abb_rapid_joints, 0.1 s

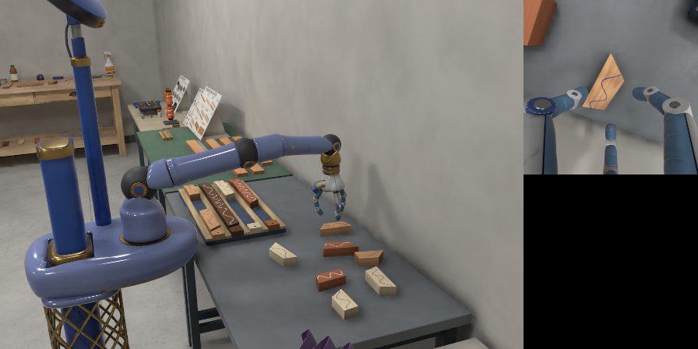R joints 10 74 44 33 -43 78 -71, 724 15 75, 5 -1 -100, 10 99 0, 72, tips 0 -45 147, 38 22 147, -38 22 147. Torso joints 582. Base. Camera -59 -1550 807, 30 90 -32, 95 -32 -3
MoveAbsJ [9.8,74.1,43.5,33.5,-43.0,78.3,-71.2], vmax, fine, tool0;
g_MoveTo 72.3;
Set_thumb [0.0,-45.3,146.6];
Set_index [37.8,22.0,146.7];
Set_middle [-37.6,21.8,146.9];
Set_torso [582.3];
Set_base [0.0,0.0,0.0];

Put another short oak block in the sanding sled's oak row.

MoveAbsJ [9.8,74.0,43.5,33.5,-43.0,78.3,-71.1], vmax, fine, tool0;
g_MoveTo 67.6;
Set_thumb [0.0,-48.4,146.6];
Set_index [34.6,19.5,146.7];
Set_middle [-33.4,19.3,146.9];
